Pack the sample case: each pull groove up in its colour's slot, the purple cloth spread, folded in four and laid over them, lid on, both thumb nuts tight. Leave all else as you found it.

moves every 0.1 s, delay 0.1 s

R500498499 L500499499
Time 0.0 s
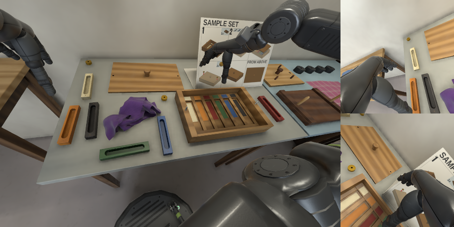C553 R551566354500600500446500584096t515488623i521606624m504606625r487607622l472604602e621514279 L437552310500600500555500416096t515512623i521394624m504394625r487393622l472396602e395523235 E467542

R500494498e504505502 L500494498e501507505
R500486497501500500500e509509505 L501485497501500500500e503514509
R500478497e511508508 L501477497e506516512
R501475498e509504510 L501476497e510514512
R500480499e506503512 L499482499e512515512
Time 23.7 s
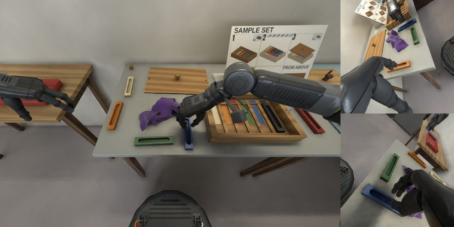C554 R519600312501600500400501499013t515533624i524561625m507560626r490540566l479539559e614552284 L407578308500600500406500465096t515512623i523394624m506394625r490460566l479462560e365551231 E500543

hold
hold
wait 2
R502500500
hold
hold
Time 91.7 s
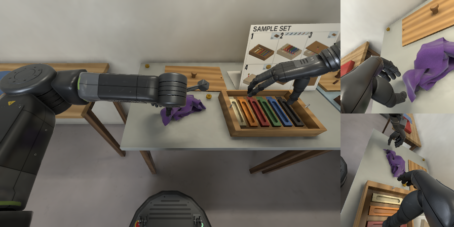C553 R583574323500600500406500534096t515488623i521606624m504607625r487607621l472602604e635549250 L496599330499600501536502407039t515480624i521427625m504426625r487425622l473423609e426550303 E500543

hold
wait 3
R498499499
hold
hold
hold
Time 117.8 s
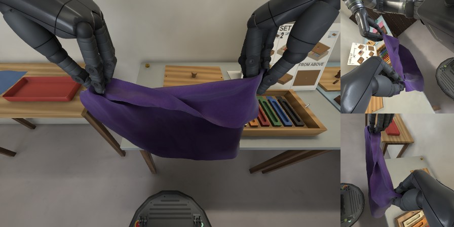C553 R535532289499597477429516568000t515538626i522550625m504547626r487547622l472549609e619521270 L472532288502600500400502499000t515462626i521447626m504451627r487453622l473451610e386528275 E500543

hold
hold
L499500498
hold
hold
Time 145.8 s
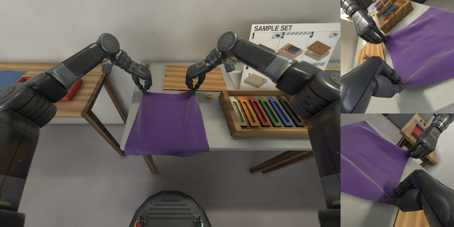C554 R528602364499600499400499499000t515538625i522549625m504548626r488547622l473549610e589552300 L471604363502600499400502499000t514461625i521451625m504451626r487453622l472451609e413559297 E500543

R500511518 L500511518
R499511517500499500500 L500510517
R499510517 L500511517
R499510515 L500510516
R500506508 L501506509
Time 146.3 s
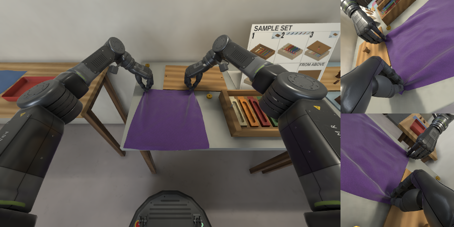C554 R528609374498600499400498499000t515538625i522549625m504548626r488547622l473549610e572556305 L470611374502600500400502499000t514461625i521451625m504451626r487453622l472451609e428561302 E500543

L501501502
hold
hold
R502501499 L498501498500500500500
R503501499t501508497i499499499m499502499r499506501l498506501 L497501498t502492497i500499500m500498499r499494501l498494501
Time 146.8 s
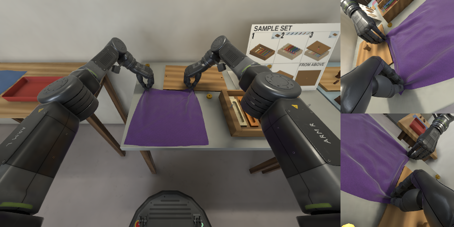C553 R528611377498600499400498498000t515538625i522549625m504548626r488547622l473549610e562557306 L471613377502600500400502499000t514461625i521451625m504451627r487453622l472451609e437559304 E500543

R504500498t500492499i500514501m499512499r499517501l497517501 L496501498t502508499i500485501m500487500r499479502l498484502
R505500498t500480499i500525501m500524501r500526500l499524500 L496501498t501520499i500474500m500478499r500470501l500473500
R505500498t500477500i499524500m500525500r500523499l501520499 L497499498t501523500i500477500m500475500r500482499
R503500497t500480499i498522498r501514499 L497499497i500479498m500479499r501492498
R503500497t500486499i498514498l501507499 L496499497t500510500i500491499m500489499r501496498l501494499
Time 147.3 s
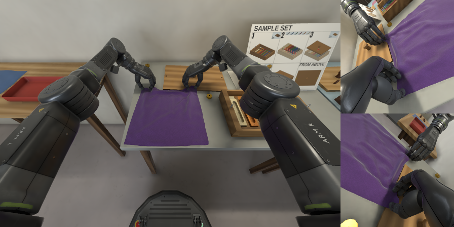C554 R529611377498600499400498498037t515521624i522573626m504573626r487574622l471574610e563557306 L469613377502600500400502499038t515479624i521427626m504427626r487426623l471425610e437559304 E500543

R504499497t500490499i500503500 L496499497i500497499m500497499
R504499497i500497501 L497499497t500504499i500502500m500502500
R504499497t500501500i501500501r500499500l500499500 L497499498i500502501r500499500
R504499497t500510501i500499500m500499500r500497500l500497500 L497499497t501494500i500500501m500499501r500502500l500502500
R504499497t500515500i500497500m501497500 L497498497t501489500i500502500m500499500
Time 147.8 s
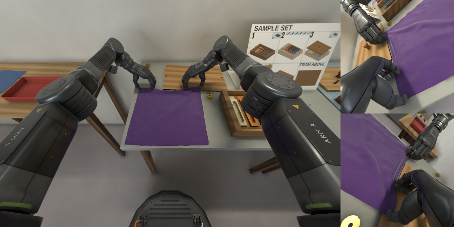C554 R531611377499600499400499499053t515510623i521580625m504577625r488577622l472579609e564557306 L467613377502600500400502499049t515486624i521422625m504422625r488422621l472421609e437559304 E500543

R503499497t501515499i500495499 L497499497t501485499i500504500m500501500
R502499497t501512499i500495500m500497500r500498500l500498500 L497499497i500504499m500503499r500502500l500502500
R503499497t500505500m500497500r500496500l500496500 L497498497t500495500i500503500m500503500r500503500l500503500
R504499497t500501500r500495500l501496500 L496498497t499500500m500503500r500504500l501504500
R503499497t499499501m500497500r500495500l501496500 L497498497t499512501i500498500m500500501r500497500l501497500
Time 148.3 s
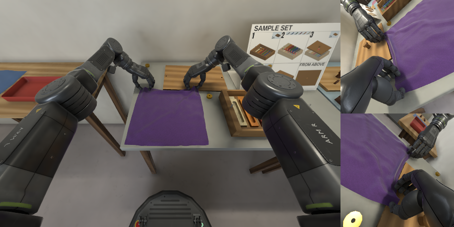C554 R533611377499600499400499498030t516528623i521574625m504572625r488572622l472573609e564557305 L466613377502600500400502499031t516471623i521426625m504424625r488426621l472425609e436559304 E500543

R503499497t499498501i500499500l500497500 L498499497t499512501i500497500l500495500
Rm500498500r500498500l500497500 L498499497i500497500
Ri500499500m500498500r500498500 Lr500498500
Rl500498500
Ri500499500r500498500 Lm500499499
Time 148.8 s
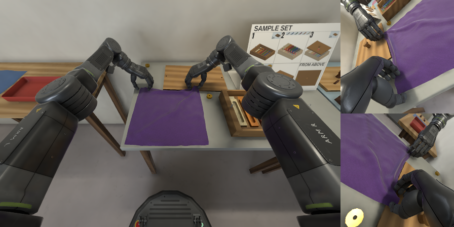C554 R533611378499600499400499499029t515527624i521573625m504568625r488567622l472569609e564557306 L465613377502600500400502499044t515483624i521423625m504423626r488423621l472421609e436559304 E500543

hold
Rl500499500
Rm500499500 Lt501501500
R501497497t500498500 L500497497t501504500i500497500m500498500r500497500l500497500
R501488497t500495500i500502500m500503500r500504500l500504500 L500488497t501508500i500495500m500495500r500495500l500495500
R501478497501502500500t500489500i500506500m500510500r500512500l500512501 L500477497500499500500t500506500i500495500
R500471496501508500500t500487500i500509500m500514500r500515500l501513500 L500470497500492500500t500503500
R500470496500515500500t500489500r500512500l501511499e542485492 L501470496500485500500
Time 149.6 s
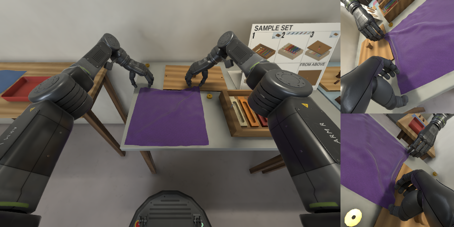C554 R534605377499600500400499502045t515517624i521578625m504577625r488576622l472578610e572554304 L465606377501600500400501496056t515489624i521418625m504418625r488418621l472416609e431557303 E500543

R500472494500521500500l500507499e543483489 L500471494500479500500e453494488
R499474489500524500500r500503500e546482485 L500472492500476500500t500499500e455490485
R501478483500527501500e548482481 L499474487500474500500
R501485476500529501500e545481478 L500481478500471500500
R500492470500530500500e540477475 L500488471501469499500
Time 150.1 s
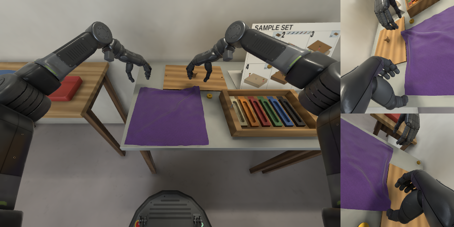C554 R534593372499600500410499543056t515511624i521582625m504582625r488583622l472585609e596544296 L464594372500600500410500456056t515489624i521418625m504418625r488418621l472416609e407552295 E500543

R499498465500531500500e534475475 L500495465501468499500
R499500464500531501500e525473478 L500499464500469499500
R500501465500532501500 L501501464499469499500
R500501466500532501500 L501501465499469499500
R500501466500532500500 L500500465500468499500
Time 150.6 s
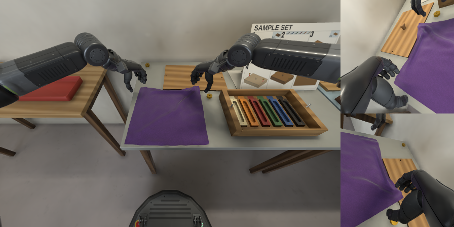C554 R535593357500600502440498580056t515511624i521582625m504582625r488583622l472585609e608533287 L464593357501600502441502419056t515488624i521418625m504418625r488418621l472416609e392547285 E500543

R500501465499533500500 L500501464500467500500
R501500465500534500500 L500501464500466500500
R501500466500534500500 L500501464499467500500
R501500477500524500500e492493504 L500500475499477500500
R500499489e494495503 L500499488499489500500
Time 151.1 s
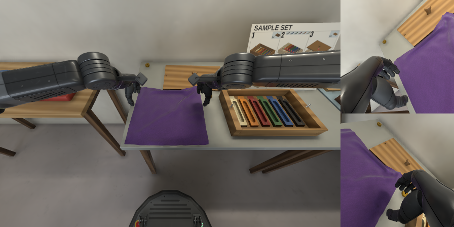C554 R535594341500600502491498600056t515511624i521582625m504582625r488583622l472585609e609526284 L464594340500600502492502400056t515488624i521418625m504418625r488418621l472416609e389545282 E500543

Re496498502
hold
hold
R499512500 L500512500
R498525500 L500525501
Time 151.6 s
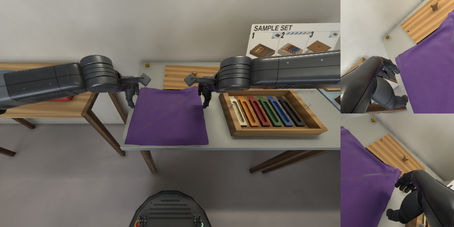C553 R535595340500600502496498600056t515511624i521582625m504582625r488583622l472585609e607525285 L464595339500600502497502400056t515488624i521418625m504418625r488418621l472416609e390546283 E500543

R498534500 L500534501
R498531501e494515510 L500531502e504513503
R499527500e494512508 L500527500
R500522499 L500522500
R500517499500501500500 L500516499
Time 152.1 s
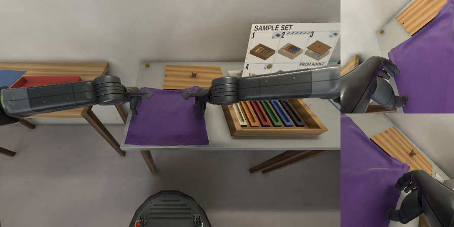C554 R534609340500600501496499600056t515511624i521582625m504582625r488583622l472585609e605531289 L464609340500600501497501400056t515488624i521418625m504418625r488418621l472416609e390551283 E500543

R500511499 L500511499
R500505500 L500505499
hold
hold
Rt500501501 L500502499500500501500
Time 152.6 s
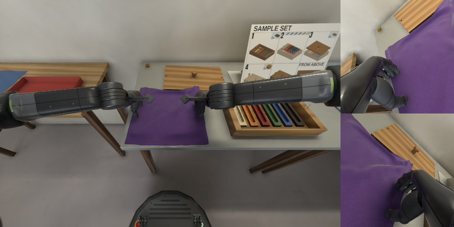C553 R534613341500600501497499600056t515510624i521582625m504582625r488583622l472585609e604535291 L464613340500600501497501400056t515488624i521418625m504418625r488418621l472416609e390554284 E500543

Lt500501500
Rt500502501m500501501
Rt500506500i500495500m500496500r500495500l500495500 Lt500495500i500505500m500504500r500505500l500505500
Rt500505500m500495500
Ri500495500m500495500r500495500l500495500 Li500505500m500504500r500505500l500504500
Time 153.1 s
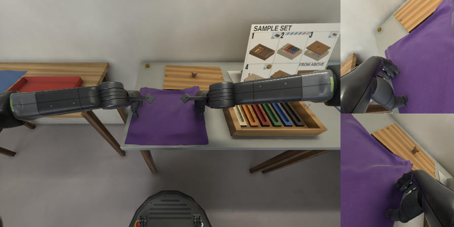C553 R534613341500600501497499600052t515512625i521578625m504579625r488579622l472581609e604534291 L464613340500600501497501400052t515487624i521421625m504420625r488421621l472420609e391554284 E500543

Rt500505500i500495500m500495500r500494500l500495500 Lt500495500i500505500m500504500r500505500l500505500
Ri500495500m500495500l500495500 Li500505500m500504500r500505500
Ri500495500m500495500r500494500l500495500 Lt500495500i500505500m500504500r500505500l500505500
Rt500505500i500495500m500495500r500494500l500495500 Lt500495500i500505500m500504500r500504500l500505500
Rt500506500i500495500m500495500r500494500l500495500 Lt500495500i500505500m500504500r500504500l500505500
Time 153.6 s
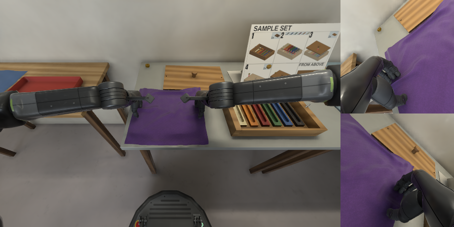C553 R534613341500600501496499600044t515512625i521571625m504572625r488571622l472573609e604534291 L464613340500600501497501400043t515485624i521428625m504427625r488429621l472427609e391554284 E500543

Ri500495500m500495500r500494500l500495500 Lt500495500i500505500m500504500r500504500l500505500
R501502499t501507500i500495500m500495500r500494500l500495500 Lt500495500i500505500m500504501r500504500l500505500
Rt501507500i500495500m500495500r500494500l500495500 Lt500494500i500505500m500504501r500504500l500505500
Rt501508500i500495500m500495500r500494499l500495500 Li500505500m500504500r500504500l500506500
Rt500508500i500495500m500495500r500494499l500495500 Lt501494500i500505500m500505500r500504500l501506500
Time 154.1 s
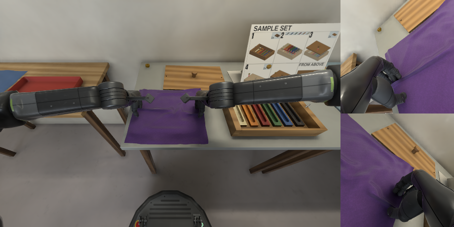C553 R534613341500600501496499600033t515516625i521563625m504564625r488562622l472566609e604534291 L464613340500600501497501400033t514481624i521435625m504432625r488434621l472434609e391554284 E500543

Rt500509500i500495500m500495500r500494500l500495500 Lt501494500i500505500m500505500r500504500l501506500
Rt500509499i500495500m500495500l500495500 Lt501494500i500505500m500505500r500504500l500506500
Rt501510499i500495500m500495500r500495500l500495500 Lt500493500i500505500m500505500r500504500l500505500
Rt501509500i500494500m500495500r500495500l501495500 Lt500493500i500506500m500505500r500504500l500506500
Ri500494500m500495500r500495500l501495500 Lt500493500i500506500m500505500r500504500l500506500
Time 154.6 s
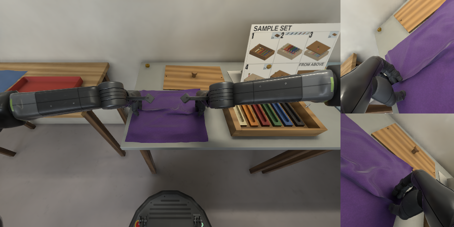C553 R534613341500600501496499600015t515526625i521555626m504556625r488553622l472557609e604534291 L464613340500600501497501400018t514475625i521443626m504441625r488441621l472444610e391554284 E500543

Rt500507500i500494499m500495500r500495500l500495500 Lt501492500i500506500m500505500r500505500l500506500
Rt500509499i500493498m500495500r500496500l500495500 Lt501492500i500507499m500505500r500505500l500505500
Rt500509499m500495500l500495500 Lt501492500i500507499m500505500r500505500
Rt500508500m500495500 Lt501491500m500505500r500505500
Rt501505499i500501500m500499499 Lt500491499m500505500r500505500
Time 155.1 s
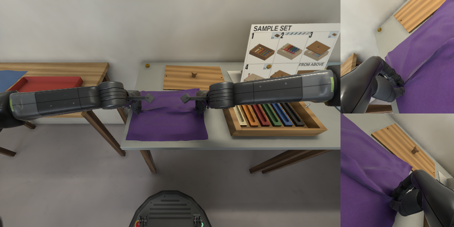C553 R534613341500600501496499600002t514532625i521548625m504549626r488547622l472549609e604534291 L464613340500600501497501400002t515468626i521453625m504449626r488449622l472451610e391554284 E500543

Rt501511497i500497499m500498498 Lt500490499m500505500r500504500
Rt502515495i499494498m500497498 Lt501491498i500502499m500501499
Rt502515496m500496499 Lt501486496i499505498m500502498
Ri499493497 Lt502481494i499507497m500504498
hold
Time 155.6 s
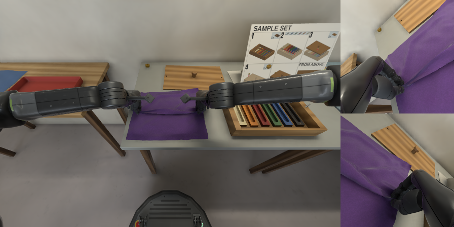C553 R534613341500600501496499600000t515536625i521549625m504548625r488547622l472549609e604534291 L464613340500600501497501400000t514466626i521453625m504451625r488453622l472452610e391554284 E500543

hold
hold
L499503500
hold
hold
hold
hold
hold
hold
hold
hold
hold
L499503500
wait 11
R500492499 L499493500
R500481498 L499482499
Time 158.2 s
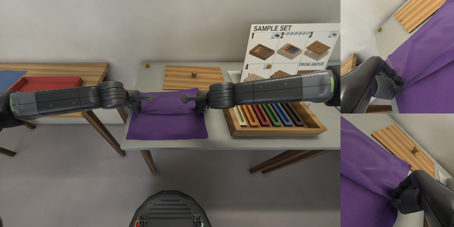C553 R534612340500600501497499600000t515536625i521549625m504548626r488547622l472549609e604534291 L464612340500600501497501400000t514466626i521453624m504452626r488453622l472452610e391554284 E500543

R500468495498499500500e503481492 L500468495498500500500
R501461490496499500500i499492497e505475489 L500460489496500500500
R501456485495500500500e504474487 L500456484495500500500e499486498
R500457483494500500500e504477487 L500458482494500500500e498478497
R500460480493500500500e504479487 L500460480493500500500e499475497
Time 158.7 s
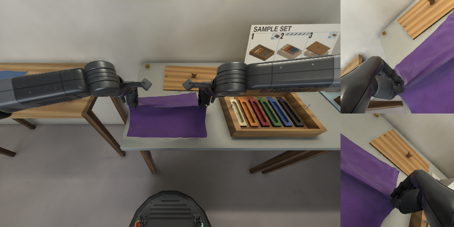C553 R534596336500600496496504600000t515536625i521549625m504548626r488547622l472549609e606526286 L464597336500600496497496400000t514466626i521453624m504452626r488453622l472452610e390547283 E500543

R500460477493499500500 L500460477493500500500e499472495
R500463472493499499500i499492497 L501463471493500501500e500480496
R500466469493500499500 L500466468493500501500e498484495
R500468467493500499500m501496498 L500467468493500500500e499485495
R500470468493500500500 L500470469493500500500e499485495
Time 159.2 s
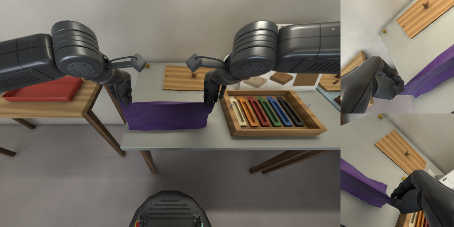C553 R534577322501599484496517599000t515536625i521549625m504548626r488547622l472549609e609514278 L464577321500599483497483401000t514465626i521453624m504452626r488453622l472452610e389535280 E500543

R500480479495500500500 L500480479e500490497
Rm500496498 Le501495499
L500499499499500500500
hold
hold
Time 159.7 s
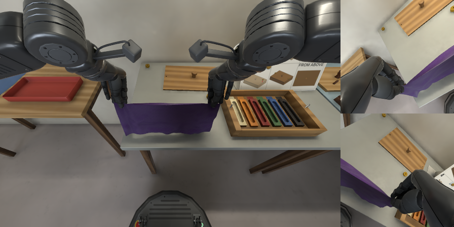C553 R534572316501598479496521598000t515536625i521549625m504547625r488547622l472549609e610512275 L464572316499598479497479402000t514465626i521453624m504452626r488453622l472452610e388532279 E500543

R500499498
R500506505499500500500 L500505505499500500500
R500518517497500500500 L500518518497500500500
R500528528495500500500 L501529529494500500500
R500532534493500500500 L501533534493500500500
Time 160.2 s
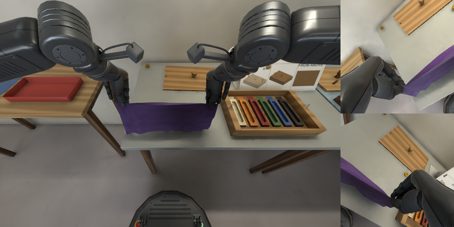C553 R534577321501597476496524597000t515536625i521549625m504547625r488547622l472549609e609514278 L464577321499597477497477403000t514465626i521453624m504452626r488453622l472452610e389534281 E500543

R500532535492500500500 L501531534492500500500
R500532535492500500500 L500531535492500500500
R500531535492500500500 L500530536491500500500e519512517
R500531537491500500500 L500532537491500501500
R500531537491500500500i499492497e473521524 L500531537491500501500
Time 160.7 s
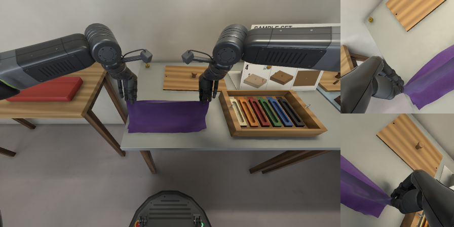C553 R534594340502592461496539592000t515536625i521549625m504547625r488547622l472549609e599526291 L464594339499592460497460408000t514465626i521453624m504452626r488453622l472452610e399543290 E500543

R500531537491500499500 L500531536491500500500
R501528534491500499500 L500528534492500500500
R500524529492501500500 L500524529492500500500
R500519523493501500500 L500519523493500501500
R500515518493500500500 L501515518493500500500
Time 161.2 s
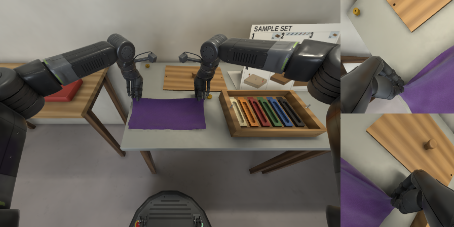C553 R534608355502584446497554584000t515536625i521549625m504547625r488547622l472549609e585538301 L464608355499584446497446416000t514465626i521453624m504452626r488453622l472452610e414550298 E500543

R500512516494500500500 L501512516494500500500
R500512516494500499500 L500512515493500500500
R500510512495500499500 L500509512495500501500
R500505505497500500500
L500500500
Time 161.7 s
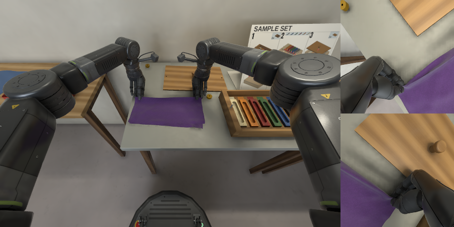C553 R534613361503579438497562579000t515536625i521549625m504547625r488547622l472549609e574545304 L464613361498578438498438422000t514465626i521453625m504452626r488453622l472452610e425553302 E500543

R500498498
hold
hold
hold
Rt501513496 Lm501503498l500499500
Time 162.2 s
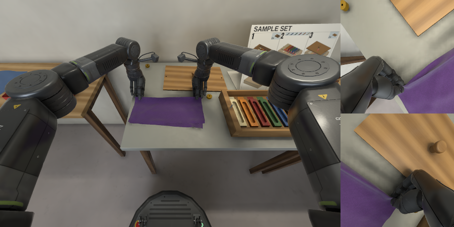C553 R534613362502579438497562579000t515536625i521549625m504547625r488547622l472549609e573545305 L464613361498579438498438421000t514465626i521453625m504452626r488453622l472452610e426554303 E500543

Rt501508497i500497499m500501499r500504500l499504500 Lt502487496i499501499m501498499r500496500l499495500
Rt500500499i500510502m500510500r500511500l499510501 Lt502498498i500490502m500490500r500492500l498486501
Rt500494500i500514501m500516501r500515501l500515500 Lt501505499i500484501m500485500r500482502l500487500
Rt500492500i500516501m500515500r500509500l500512500 Lt502507499i500483500m500490500r500487500l501487500
Ri500515499m500514501r500508500l501506499 Lm500486501r500492499l502494499
Ri500511498m500513502r500504499l501504500 Lt500503500i500491499m500487502l501496499
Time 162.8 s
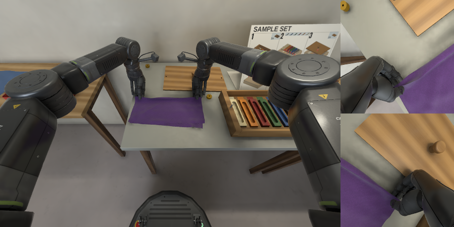C553 R534612362502579439497561579013t515531624i521560626m504557623r487561622l472564610e573545305 L464612362498579439498439421013t515470624i521439625m504443623r488437622l472435610e426554303 E500543

Ri500509499m500513503 Li500493500m500486502r500499500
Ri500508500m500513503l500502500 Lm499486503
Rm500514503 Li500495501m499486504
Ri501505501m500514504 Lm499486505
Ri501505502m500514504 Li500496502m499486505
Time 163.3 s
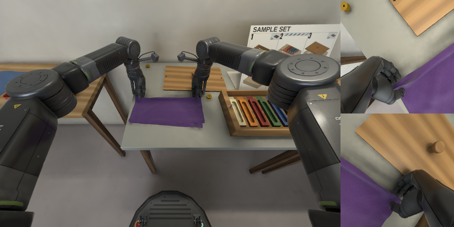C553 R534612363502579439497561579020t515529624i521566623m504561623r487565621l472567609e572545306 L464612362498579439498439421020t515471624i521435624m504439623r487435622l473433609e426554304 E500543

R500504500i501504502m499515504 L500503501m500485505
R500499503i500504502m499515504 L500499504i501497502
R500494506499499500500i500503502m499515505 L500494507m500486504
R500487508500497501500i500502502 L500488508500503499500m500487503
R500480507502493503500i500497500 L500483506502507497500i500502500
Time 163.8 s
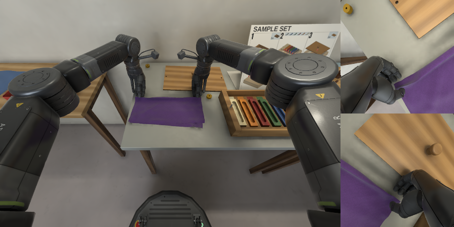C553 R534609364503579439495561579027t515529624i521569626m504572627r487565621l472567609e570545305 L464610364498579439497439421027t515471624i522432626m504428627r487435622l473433609e429552303 E500543

R499470502506484506500i500495499m500503501e509484497 L501477502506517493500i500504499m500497501
R499463496509475509500m500493498 L501474498509526490500m500509498
R496462489511469511500m500489497 L501473496511531489500m500511497e477492494
R492467482511468512500 L502475495511531489500m500509498e479494494
R488477474511468512500m500495499 L506476495511532488500m500504499e482497494
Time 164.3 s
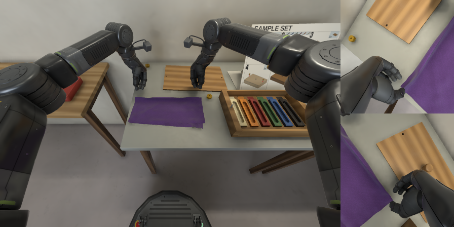C554 R533595363512587452460548578022t515529624i521565625m504567626r487565621l472567609e578538303 L464599364488587452461451422022t515471624i522436625m504433626r487435622l473433609e422549302 E500543

R486486468511469512500 L510478494511532488500e486501495
R484494464511469512500 L514483492511531488500t500499500e489505496
R483497462511468512500 L518487490511532488500e492508497
R483498462510468512500 L520492489511532488500e495511498
R484498462510468512500 L521495489511532488500e498513499
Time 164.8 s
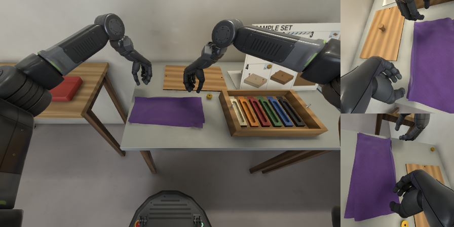C554 R525590346513597480413521546021t515529624i521565625m504564625r487565621l472567609e598538295 L472591362488597480414480454020t515471624i522436625m504435625r487435622l473433609e413550298 E500543

R484499463510469512500 L521498490511531488500e502514501
R482500464510470512500 L522499491510531488500e506514502
R474502469509474510500 L529501492509526490500
R465505475506481507500 L536504493506518493500
R454508485503489504500e474505516 L546508495503510496500
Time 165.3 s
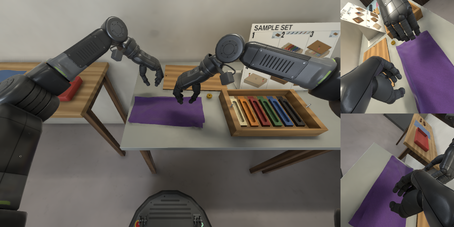C554 R515590332501600499400501505021t515529624i521565625m504564625r487565621l472567609e604544292 L483591359499600498400499494020t515471624i522436625m504435625r487435622l473433609e415555299 E500543

R451510493e467501519 L548510498
R465507497 L535508498
R485504498
L501498499501499500500
hold
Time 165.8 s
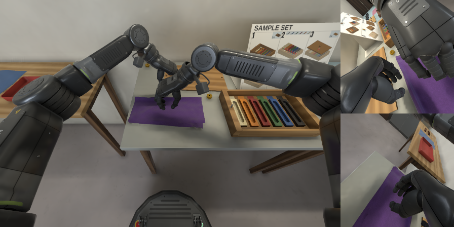C554 R499594329499600500400499499021t515529624i521565625m504564625r487565621l472567609e593546298 L499594358502600500400501500020t515471624i522436625m504435625r487435622l473433609e426557302 E500543

hold
hold
hold
R501499500 L499499499
hold
hold
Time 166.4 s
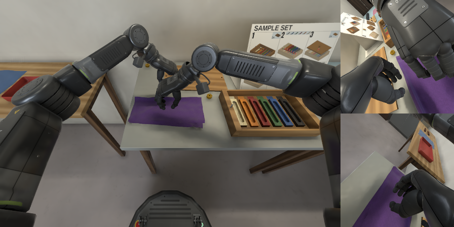C554 R499594330498600500400498499021t515529624i521565625m504564625r487565621l472567609e593546298 L499594358502600500400502499020t515471624i522436625m504435625r487435622l473433609e426558302 E500543

hold
R499504498t500494500i500506500m500506500r500507500l500506500 L499504498t500506500i499495500m500495500r500494500l500495500
R498509497500501500500t500488500i500512500m500512500r500512500l500512500 L499509497500501500500t500511500i499489500m500489500r500489500l500489500
R498512497t500484500i500516500m500516500r500516500l500516500 L499512496t500516500i500484500m500484500r500488500l500488500
R498512497500501500500m500512500r500512500 L500511496500501500500t500513500i500487500m500487500r500488500l500488500
R498512497i500506500 L499511496500501500500i500493500m500493500r500492500
